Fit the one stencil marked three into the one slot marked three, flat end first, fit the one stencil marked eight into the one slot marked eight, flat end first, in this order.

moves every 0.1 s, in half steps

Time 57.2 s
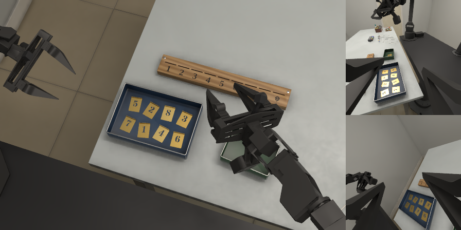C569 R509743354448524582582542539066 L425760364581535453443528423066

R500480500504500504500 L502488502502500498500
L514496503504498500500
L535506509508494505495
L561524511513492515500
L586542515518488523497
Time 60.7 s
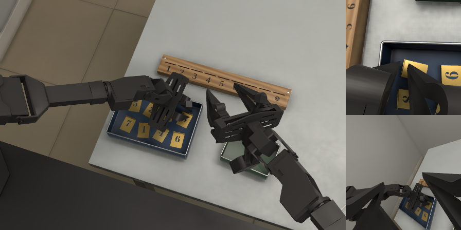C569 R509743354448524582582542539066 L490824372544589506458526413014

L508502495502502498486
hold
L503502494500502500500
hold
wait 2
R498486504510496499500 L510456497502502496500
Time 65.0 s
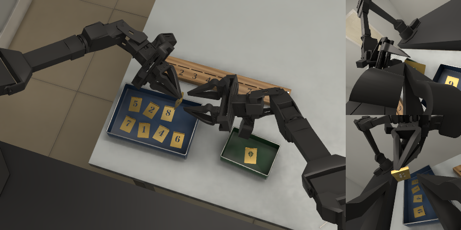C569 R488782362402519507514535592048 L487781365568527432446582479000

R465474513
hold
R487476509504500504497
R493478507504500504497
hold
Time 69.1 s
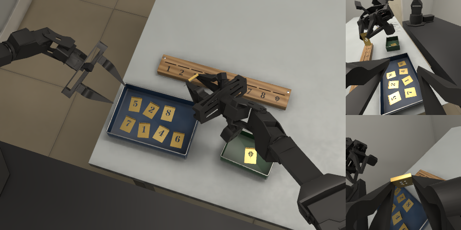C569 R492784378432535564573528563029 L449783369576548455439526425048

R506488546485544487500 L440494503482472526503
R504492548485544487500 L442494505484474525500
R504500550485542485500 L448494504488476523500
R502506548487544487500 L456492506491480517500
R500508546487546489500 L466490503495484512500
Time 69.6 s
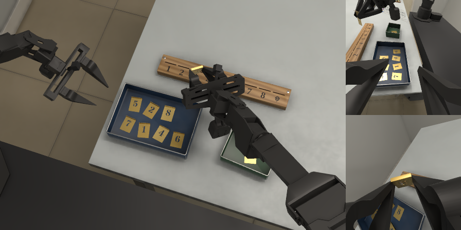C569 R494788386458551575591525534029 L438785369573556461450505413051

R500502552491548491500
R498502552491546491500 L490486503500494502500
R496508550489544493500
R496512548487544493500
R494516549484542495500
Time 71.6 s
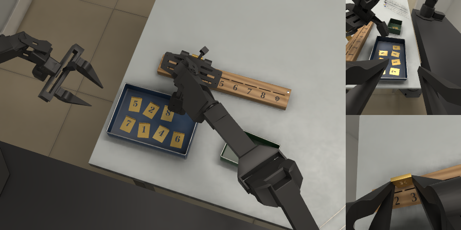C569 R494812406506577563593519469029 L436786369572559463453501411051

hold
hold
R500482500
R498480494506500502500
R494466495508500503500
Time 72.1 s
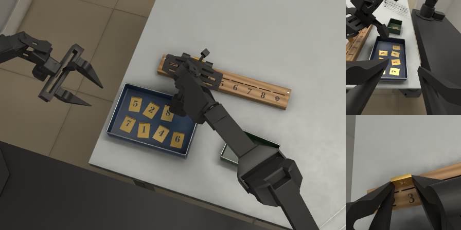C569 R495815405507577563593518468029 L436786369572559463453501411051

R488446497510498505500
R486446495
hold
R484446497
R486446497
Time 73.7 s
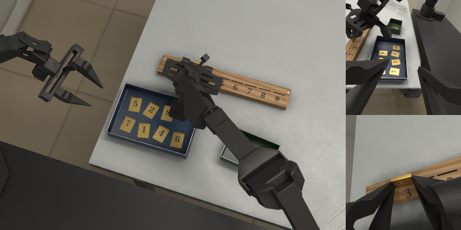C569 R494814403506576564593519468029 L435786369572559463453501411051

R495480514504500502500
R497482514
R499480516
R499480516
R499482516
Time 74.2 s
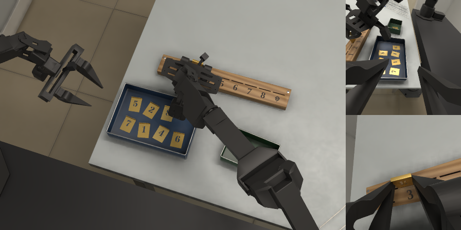C569 R494815404506576564593519469029 L435786369572559463453501411051

R499478516
R497474516506500503500
hold
R499474516
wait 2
R497472506510500501500
R494468498512500501500
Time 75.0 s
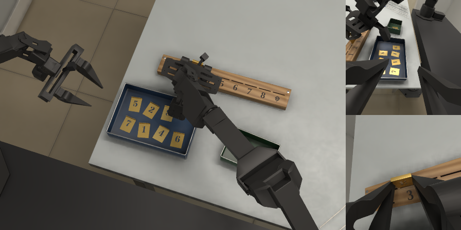C569 R494816404507576565593519468029 L435786369572559463453501411051

R496464494514498499500
R499462492514498497500
R498470494509498491500
R494480498505500488500
R486486501503500484500
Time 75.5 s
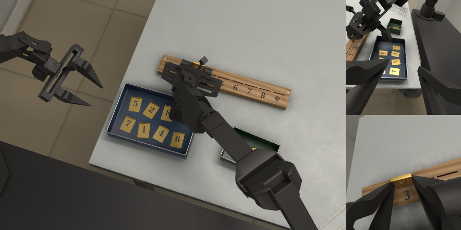C569 R495816403511573567594515469029 L435786369572559463454501411051

R484494501501500482500
R484498501499500484500
R484498499497498490500
R484494499
hold
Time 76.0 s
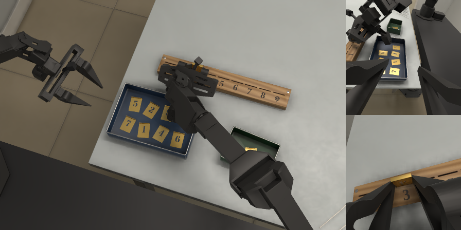C569 R494818403518573566595505469029 L435786369572559463454501411051

hold
R490476501504500502500
R492468503506500503523
R494466504
hold
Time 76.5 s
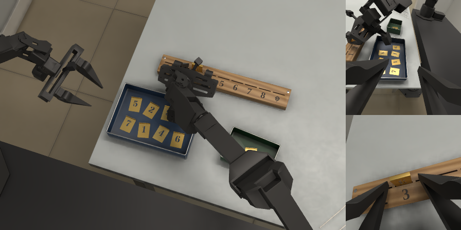C569 R494819403518573566595505468052 L435786369572559463454501411051

hold
R492458505
R487434491
R484406475 L502486506
R491370461512500505500 L521496508508496501500
R504348450516498505500 L543508514517492507500
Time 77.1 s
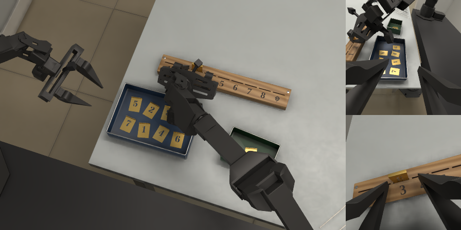C569 R494815399519573565595504468052 L436786369572559463454501411051

R538356447520498502500 L572524516523486514500
R570374448522498500500 L592538517530484520500
R592392446522500500500 L602544520534482523500
R602402443522500498500 L606544523536482523500
R608408443522500498500 L610544523538482521500
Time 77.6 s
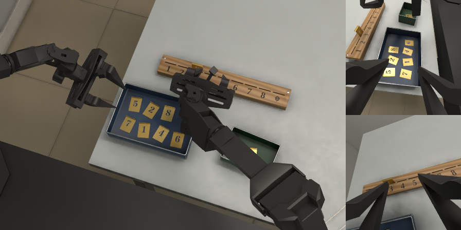C569 R506798387520567572595505468052 L450796372564575482464508407051

R606412443522498496500 L610544523538482519500
R598418446522498496500 L604546522536484517500
R588422451520498498500 L596542518533486515500
R571432462516498499500 L580532518527490512500
R554442471514498499500 L563520515523494508500
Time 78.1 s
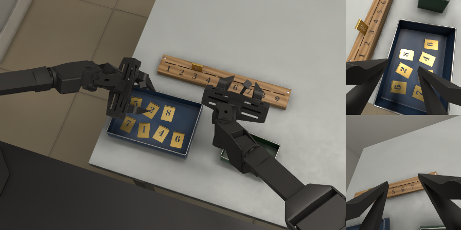C569 R524788377522559578595505469052 L467808375552585505474521406051

L545504512516498503500
R517464493
L521484508
hold
L516482505504500496463
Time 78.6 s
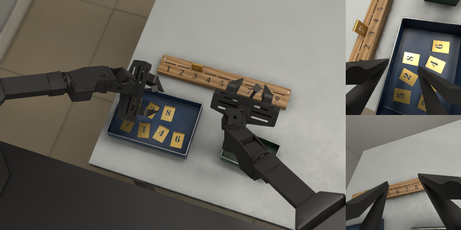C569 R528787374522557579595504470052 L471811376548587511474526407051

L520488502504500498500
L524498502504498502500
L534510499504498506500
L540520501505496508500
L544524502505498508500
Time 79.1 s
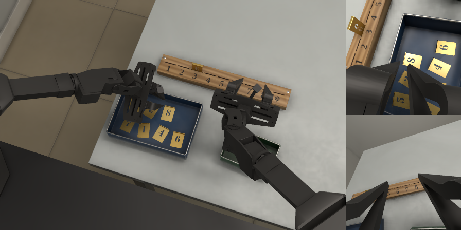C569 R528787374522557579595504470052 L474815377544589512475525407014

L543526505504498506500
L539520505
L533516505504500498500
L522514502
L512516499502500496500
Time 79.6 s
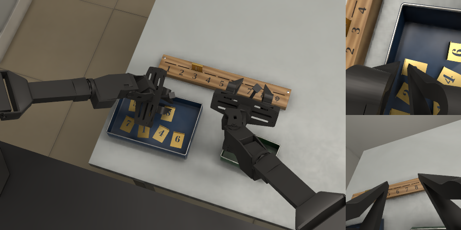C569 R528787374522557579595504470052 L478823377539591514475525407014

L510508497
L508502495
L504502496
hold
hold
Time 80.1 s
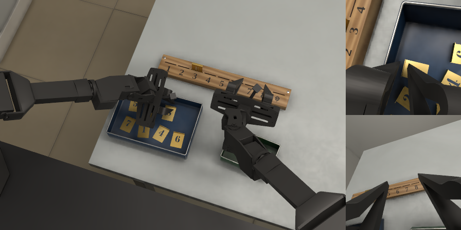C569 R528787374522557579595504470052 L479824378541590515476526407014

L502502494500502500486
hold
hold
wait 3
R496466500506492505500 L508456497502502496500
R490462499508482505500 L512414499503502492500
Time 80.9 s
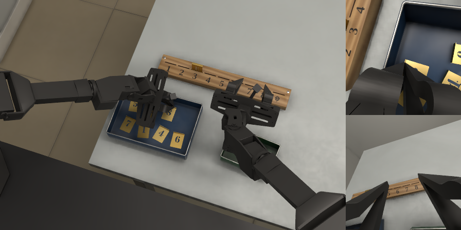C569 R528786374522557579595505470052 L479825378541590514475526407000

R482460495509470509500 L508378495503508490500
R475458494509462511500 L510354495505516482500
R471458492507456513500 L514362495506524473500
R469458489507454513503 L516386497505530467500
R467460489507454515500 L514414499505532465500
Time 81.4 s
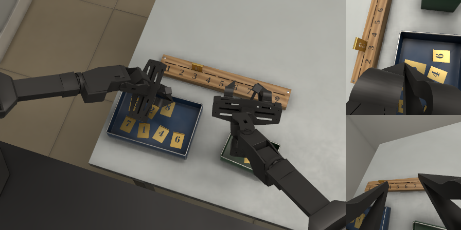C569 R523784373498557582599511495054 L479808375548587510465530411000

R467462487507454515500 L514428499505532463500
R467464487507454515500 L514432497505532463500
R467464487507454515500 L514432497503532464500
R467466487507454515500 L512432495503532464500
R467468485509456517500 L512432495501532464500
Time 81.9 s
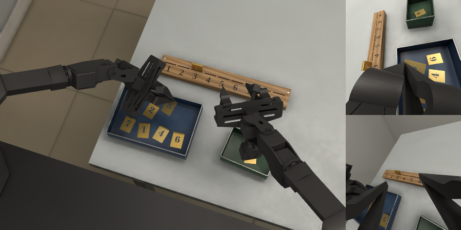C569 R516782370468554578595520525055 L481802373565576497449540424000

R465476485509456515500 L516432497501534464500
R465482487509456517503 L522434496501534464500
R463480491511456517500 L522434496501534464500
R461480493511456517500 L522436496503534464500
R463480493511456517500 L520442496503536466500
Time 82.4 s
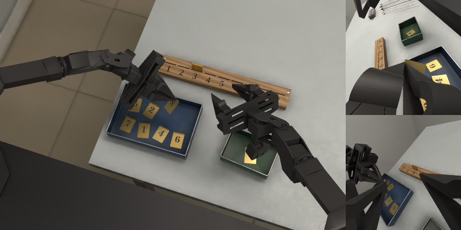C569 R509781367443548567582526551058 L483796371575563481441552438000

R463478493512456519500 L518442495503536466500
R465478493512456519500 L518442495503536466500
R469480492510456519500 L515442493503536466500
R469482492510456519500 L515442493503538466500
R469484492508456519500 L515444493503538466500
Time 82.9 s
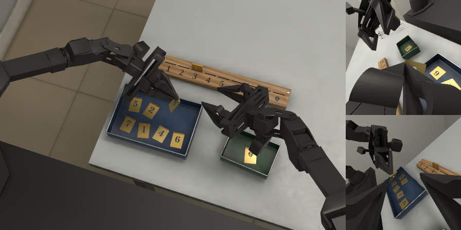C569 R502782364419537546557533575058 L485789368578547460438566457000

R471486490508456521500 L515444493503538466500
R471486490508458521500 L516444495503536466500
R475486492510460519500 L513444493503536468500
R477486494509464517500 L512446495504532470500
R484484497509472515500 L510452497504526476500
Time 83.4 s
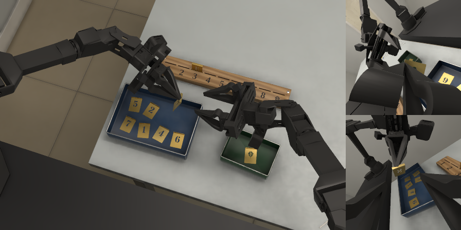C569 R497783360406525521530537588058 L487783365573534441443578474000

R488484501507478513500 L508460499504518480500
L506466503
hold
L505474508501502492500
R501480508
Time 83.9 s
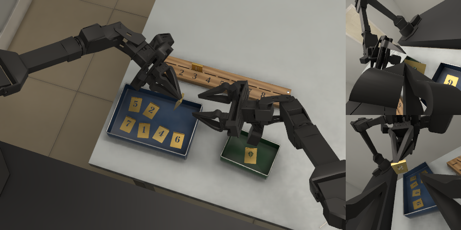C569 R495783359403520512519538591058 L487781364570530435446581479000

hold
R499480508
R489478509
R477478512504502504495
R463476513502502504500
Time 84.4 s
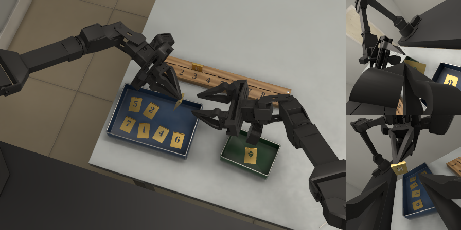C569 R494783360403520513520537591053 L487781364569530434446581479000

R453476514502500504494
R449474514
R453472516
R461472515
R469472515
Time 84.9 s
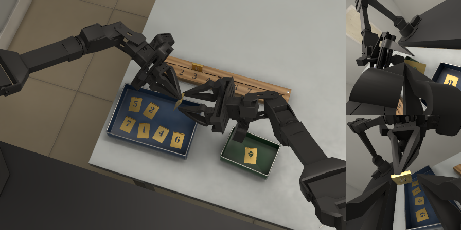C569 R486782362403520512519538590048 L487781364569530434446581479000

R479474512
hold
hold
hold
R495478506502500504460
R495478506502500504460
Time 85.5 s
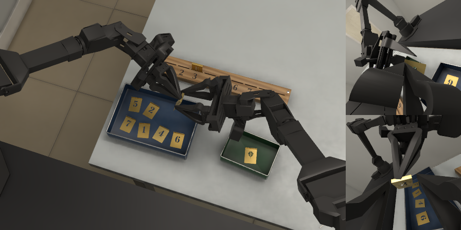C569 R485782362403520512520538590040 L487781364569530434446581479000

R494478504504500504460
R494478504
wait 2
L502474506501500492516
L503472508
hold
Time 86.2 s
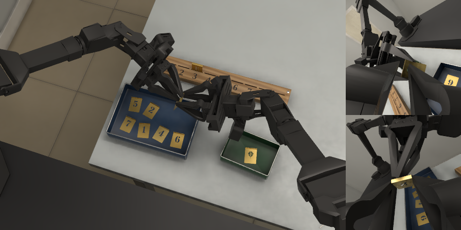C569 R484782362403520512520538590029 L487781365569529434446582479016

L501474508503498494500
hold
hold
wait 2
L479464514
L454456522500498498506
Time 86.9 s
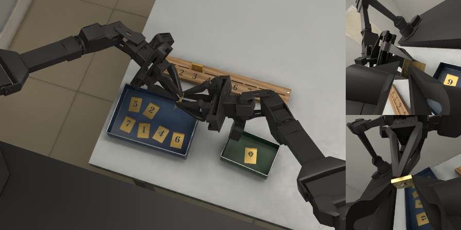C569 R484782362403520512520538590029 L486781365569529434446581479016

L432452528494490504500
R496478504504502504500 L420450527489480513504
R509474509504512504500 L421462519486474519500
R525470516506522503500 L428474508482472524503
R542468519506536502500 L434482503482472526500
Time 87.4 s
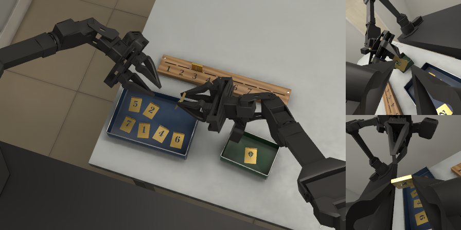C569 R486783363404520518525539589029 L472780369573533440438569463029

R556460525508546501500 L436486501480472526504
R565462529506552500500 L436488503482472526500
R567468531506552498500 L438488505482470526504
R565474529504552496500 L436488505482470526500
R564478527503552494500 L436488505482470526504
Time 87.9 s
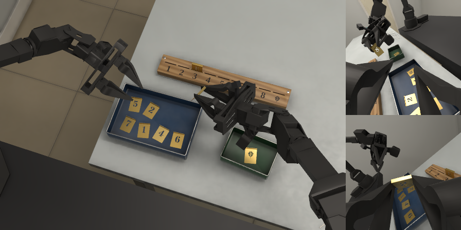C569 R497782369416524548554536576029 L460783368576541449435547441041

R566480527501552490500 L436490505480472526500
R564482527497550488500 L436492505480472526503
R565486529493548489500 L438494503482472526500
R565492529491546489500 L438494503482470528504
R567492535487546489500 L438494503482470528500
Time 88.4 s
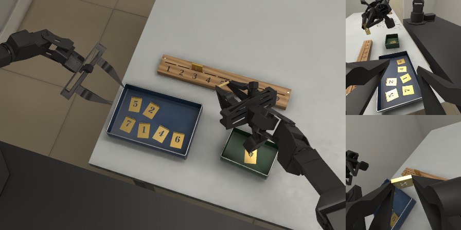C569 R511785375439535571579533551029 L448785368575549456441522423048

R567492539483546491500 L438496503482472526503
R565500539479544492500 L440496505484474523500
R564506541477542492500 L446494504486476521500
R560512541477540492500 L456492504489480517500
R557522539475540490500 L468490505493486513500
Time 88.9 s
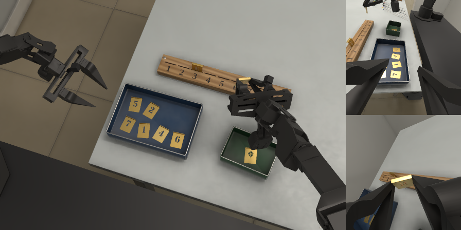C569 R524792381465553577593532520029 L437787369573557461452502412051

R555530540475540490500 L480488504
R549532538475542490500 L490486503500494502500
R543534539477542492500
R544532543479540490500 L498484502
R537532541481536490500
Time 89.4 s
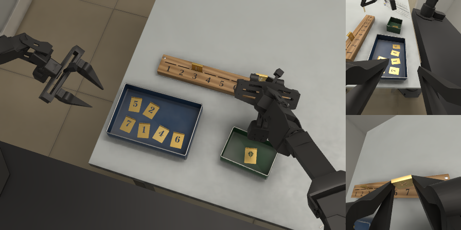C569 R535803387491570571596526487029 L435788369572559462454499411051

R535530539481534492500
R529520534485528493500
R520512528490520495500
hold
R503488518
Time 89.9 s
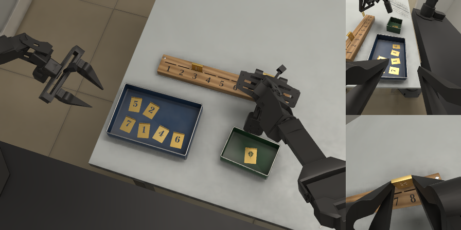C569 R540810390506577563593518469029 L435788369572559462454499411051

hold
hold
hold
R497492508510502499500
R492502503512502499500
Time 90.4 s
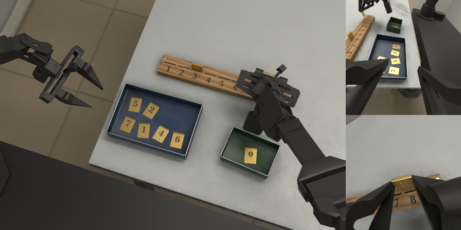C569 R540810391507576564593519468029 L435788369572559462454499411051

R488504499512500499500
hold
hold
hold
R498496502
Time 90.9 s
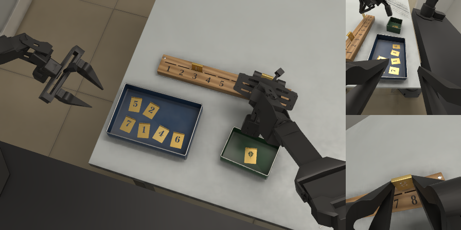C569 R539812391507574566593519469029 L435788369572559462454499411051

R502500500
R502504500
R504504500
R500496502504500502500
R498488502
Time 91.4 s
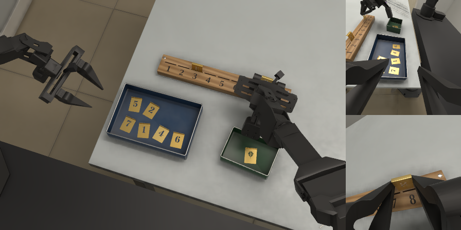C569 R539814390507574567593519469029 L435788369572559462454499411051

R494480502506498502500
R492474501506498502500
R490474501
R490472501
R488472499
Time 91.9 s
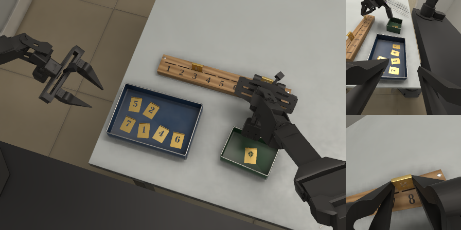C569 R539814389507574567593519469029 L435788369572559462454499411051

R488474499
R488474497
R490474497
R490472499506498503500
hold
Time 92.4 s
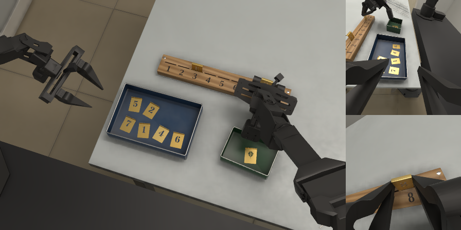C569 R539815389507574567593519469029 L435788369572559462454499411051

hold
hold
R498472500506500503500
R506472498508502503500
R512472495508502499500
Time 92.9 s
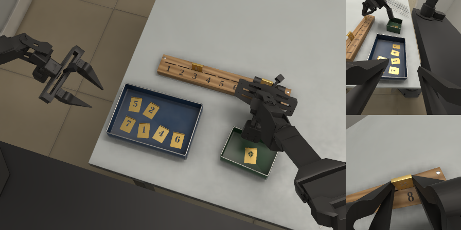C569 R539815388507573568593520469029 L435788369572559462454499411051

R513476493505502494500
R504484498501500490500
R492494501499500486500
R490500505497500482500
R489506507496500480500
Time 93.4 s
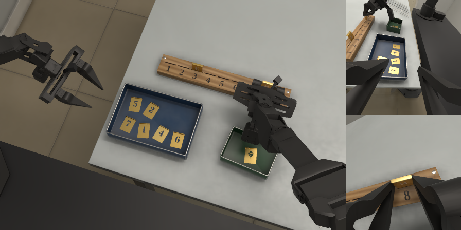C569 R540816387512574567594513469029 L435788369572559462454499411051

R487508507497500482500
R489504507497500488500
R489500507499500492500
hold
R488492505
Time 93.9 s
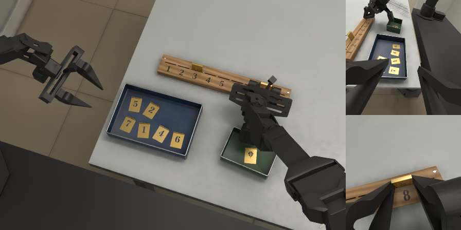C569 R539818387519574564595503468029 L435788369572559462454499411051

hold
R490490505
R493484507504500502500
R497478508506500502523
hold
R497478508
R497478508506500502500
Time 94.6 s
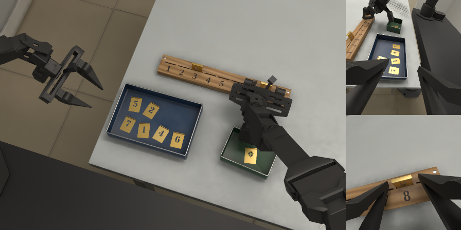C569 R539818387519574565595503468052 L435788369572559462454499411051

R497476506
R494456495
R490430479
R487400463508498501500
R486378453512498501500
